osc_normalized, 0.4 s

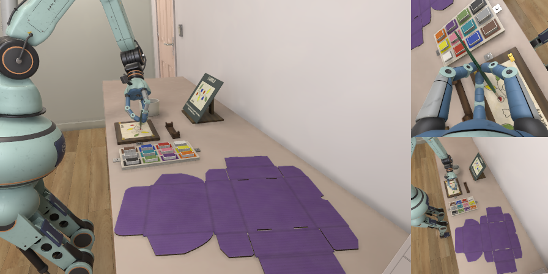R 342 -20 83, 0 -66 -75, -48 66 -58, 10, tips 0 -13 146, 10 6 145, -12 7 146. Base. Camera 237 -1127 418, 28 89 -35, 96 -30 0

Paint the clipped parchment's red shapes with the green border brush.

[-0.022, -0.033, 0.000, 0.000, 0.000, 0.000, 1.00, 0.000, 0.000, 0.000, 0.000, 0.000, 0.000, 0.000, 0.000, 0.000, 0.000, 0.000, 0.000]
